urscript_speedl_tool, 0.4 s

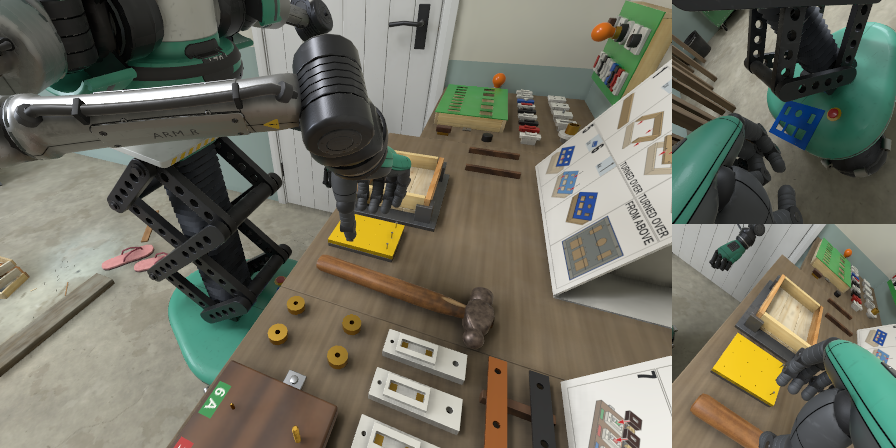R 26 260 343, 1 100 5, 40 -5 92, 47, tips 15 16 124, 21 77 125, 4 77 125, -13 77 121, -27 80 109. L -16 607 983, 1 100 0, 61 0 79, 5, tips 17 -32 106, 18 -61 107, 6 -44 74, -9 -40 66, -22 -38 59. Base. Camera 1185, -1 62 78, 100 2 0

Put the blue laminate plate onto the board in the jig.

speedl(in_tool([0.001, -0.001, -0.001, 0.00, 0.00, 0.00]), a=5) # right
rq_move(130) # right
set_thumb([0.000, 0.000, 0.000]) # right
set_index([0.000, 0.000, 0.000]) # right
set_middle([0.000, 0.000, 0.000]) # right
set_ring([0.000, 0.000, 0.000]) # right
set_little([0.000, 0.000, 0.000]) # right
speedl(in_tool([0.001, 0.000, 0.057, 0.02, 0.01, 0.00]), a=5) # left
rq_move(241) # left
set_thumb([0.000, 0.000, 0.000]) # left
set_index([0.000, 0.000, 0.000]) # left
set_middle([0.000, 0.000, 0.000]) # left
set_ring([0.000, 0.000, 0.000]) # left
set_little([0.000, 0.000, 0.000]) # left
set_base([0.000, 0.000, 0.000])
